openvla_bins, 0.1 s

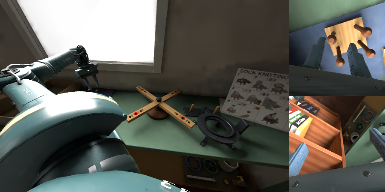R 449 98 -9, 0 81 59, -61 -47 64, 110. L -328 -62 626, 15 86 50, -60 47 -64, 40. Base. Head 52 36. Camera 479, 0 -81 -59

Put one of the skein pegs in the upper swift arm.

128 128 128 128 128 128 255 129 129 130 128 128 128 93 128 128 128 128 128
